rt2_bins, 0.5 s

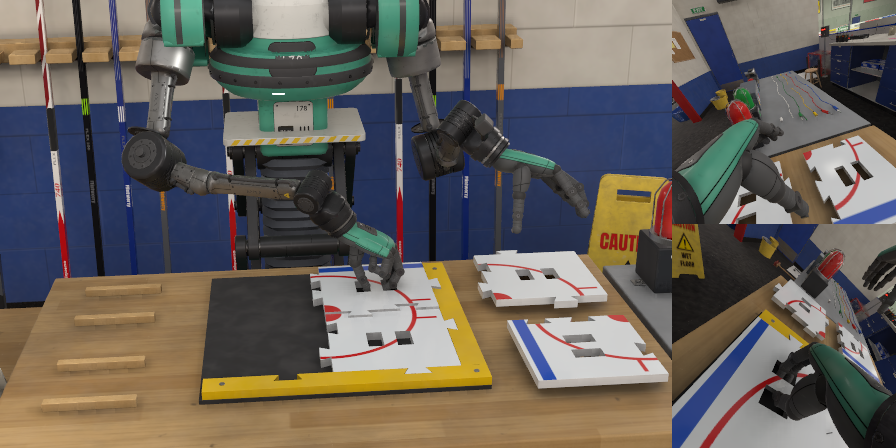R 332 132 27, -1 3 -100, -1 100 3, 16, tips 15 32 124, 23 63 125, 6 63 124, -10 43 56, -22 42 51. L 447 414 189, 44 19 -88, 5 -98 -19, 96, tips 15 12 123, 21 -106 124, 4 -106 125, -13 -107 122, -28 -104 102. Base. Camera 1963 -50 785, -93 6 -36, 7 100 -2

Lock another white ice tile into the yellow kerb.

0 128 129 124 128 128 128 200 126 104 137 130 142 132 129 140 132 128 128 128 128 128 128 128 128 128 128 128 128 0 128 128 128 128 128 128 128 128 128 128 128 128 128 128 128 128 128 128
